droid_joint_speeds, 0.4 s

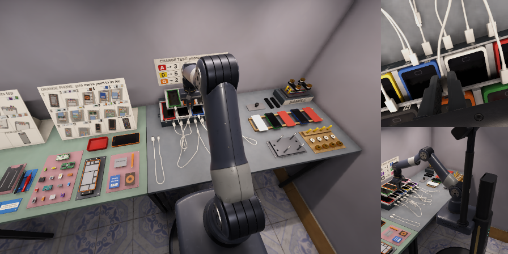R joints -2 54 61 0 66 1, 628 23 123, -1 1 -100, -1 100 1, 11. Torso joints 567. Base. Head -11 52. Camera 16 139 735, 60 -12 -79, -19 -98 0

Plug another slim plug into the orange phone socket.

[0.00, 0.01, 0.00, 0.00, -0.01, 0.00, 1.00, 0.000, 0.000, 0.000, 0.000, 0.00, 0.00]
